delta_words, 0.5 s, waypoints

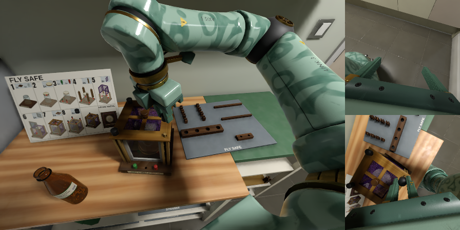R -21 247 253, 15 98 16, 71 1 -71, 20. L -223 884 -387, 32 71 -63, -93 13 -34, 110. Base. Head -27 44. Camera 1352, 0 70 72, 100 0 0

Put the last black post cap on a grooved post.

R left 10 down 28 near 16 cw 3 close 20 L right 0 tipnear 1 B500500500
